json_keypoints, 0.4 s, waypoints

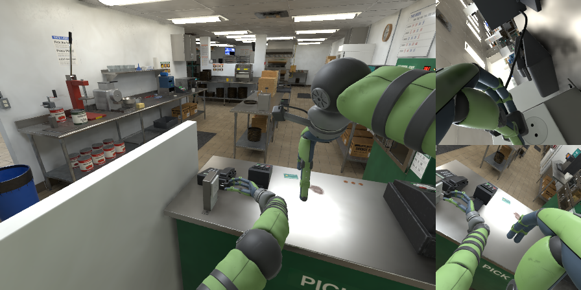R 521 -12 1396, 0 0 -100, 100 0 0, 118, tips 15 -28 141, 23 110 144, 6 110 144. L 858 269 1094, -2 100 -6, -100 -3 -3, 35, tips 15 -17 147, 23 -66 144, 6 -68 144. Camera 61 32 1659, 86 32 -39, 35 -94 0
{"right": {"points": [521.7, -12.4, 1516.3, 452.4, -12.4, 1396.4, 590.5, -12.5, 1396.2], "thumb": [15.1, -27.7, 140.8], "index": [23.2, 110.2, 143.8], "middle": [6.2, 110.4, 143.8]}, "left": {"points": [860.8, 149.3, 1101.2, 830.6, 268.3, 1092.8, 885.3, 269.7, 1094.4], "thumb": [15.0, -17.1, 147.1], "index": [23.2, -66.1, 143.8], "middle": [5.9, -67.6, 143.6]}}

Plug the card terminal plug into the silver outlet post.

{"right": {"points": [521.6, -12.2, 1516.3, 452.4, -12.3, 1396.3, 590.5, -12.3, 1396.2]}, "left": {"points": [862.7, 167.3, 1079.6, 836.5, 285.9, 1073.0, 875.9, 288.2, 1075.9], "thumb": [18.9, -37.2, 147.5], "index": [21.3, -52.4, 139.6], "middle": [5.9, -58.9, 141.1]}}
